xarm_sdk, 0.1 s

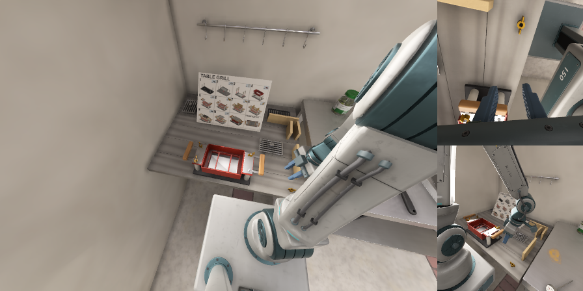R 301 -81 155, -6 30 -95, -97 -25 -1, 36. Base. Camera -7 163 717, 56 11 -82, 19 -98 0
arm.set_servo_cartesian([300.7, -80.9, 155.0, -179.2, 17.8, -75.2])
arm.set_gripper_position(277)
base.move(0.0, 0.0, 0.0)

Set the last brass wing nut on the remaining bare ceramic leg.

arm.set_servo_cartesian([289.8, -127.1, 122.8, -179.7, 19.8, -82.9])
base.move(-0.1, 0.0, 0.0)
